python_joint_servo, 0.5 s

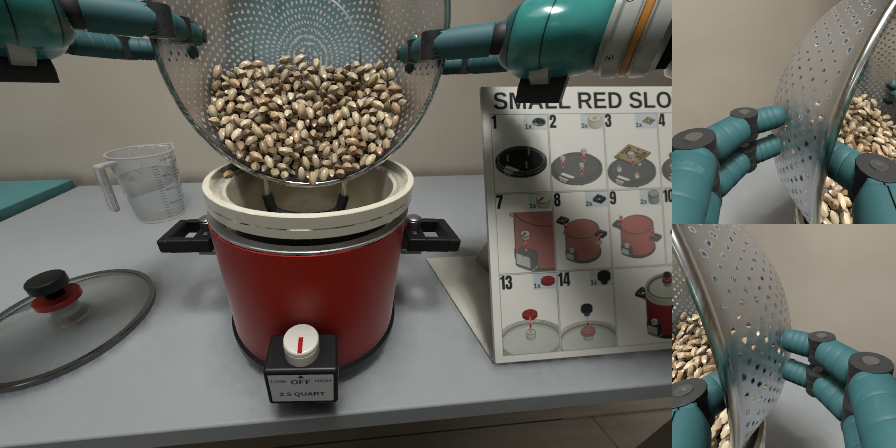R joints 37 65 -32 128 12 -21 146, 517 -114 296, 75 66 -4, 66 -75 1, 0, tips 0 -12 144, 12 6 145, -12 4 145. L joints 31 56 -20 130 -150 27 -56, 510 117 309, 76 -65 -3, -65 -76 1, 0, tips 0 10 145, 12 -7 145, -12 -7 145. Torso joints 473. Base. Head -4 29. Camera 199 -6 272, 87 -6 -48, -7 -100 0
right.servo_j([0.653, 1.129, -0.566, 2.229, 0.208, -0.367, 2.551])
right.gripper.move(0.000)
right.move_thumb(0.000, -0.012, 0.144)
right.move_index(0.012, 0.006, 0.145)
right.move_middle(-0.012, 0.004, 0.145)
left.servo_j([0.535, 0.977, -0.357, 2.267, -2.626, 0.471, -0.974])
left.gripper.move(0.000)
left.move_thumb(0.000, 0.010, 0.145)
left.move_index(0.012, -0.007, 0.145)
left.move_middle(-0.012, -0.007, 0.145)
torso.move(0.473)
base.move(0.000, 0.000, 0.000)
head.move(-0.069, 0.505)

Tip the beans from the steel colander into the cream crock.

right.servo_j([0.603, 1.114, -0.536, 2.237, 0.152, -0.319, 2.524])
right.move_thumb(0.000, 0.014, 0.129)
right.move_index(0.012, -0.015, 0.135)
right.move_middle(-0.012, -0.015, 0.134)
left.servo_j([0.480, 0.937, -0.314, 2.275, -2.586, 0.416, -1.096])
left.move_thumb(0.000, -0.017, 0.128)
left.move_index(0.012, 0.012, 0.136)
left.move_middle(-0.012, 0.012, 0.134)
